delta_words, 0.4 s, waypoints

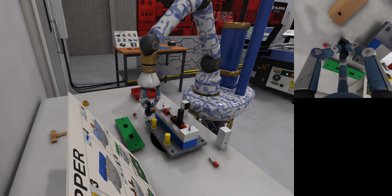R 10 322 602, 0 100 0, 42 0 -91, 11, tips 0 -11 146, 13 7 147, -13 7 147. Base. Camera 394, 1 44 90, 100 -2 0

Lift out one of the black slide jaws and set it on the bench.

R right 1 down 4 tipnear 1 close 11t500503498i490498496m510498496 B500500500
